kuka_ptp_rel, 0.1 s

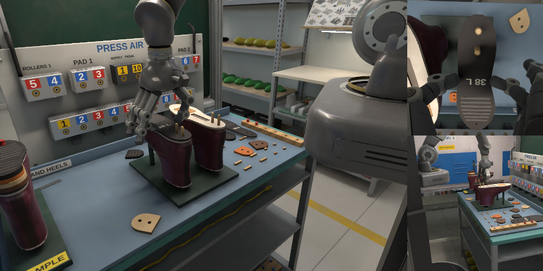R joints 22 31 31 117 -37 44 -55, 537 30 204, 1 0 -100, 36 93 0, 52, tips 0 -39 162, 30 95 176, 0 36 165, -30 94 177. Torso joints 849. Base. Camera 108 547 479, 47 -78 -42, -86 -51 -2

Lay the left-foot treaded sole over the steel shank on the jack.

GRIP(54.9)
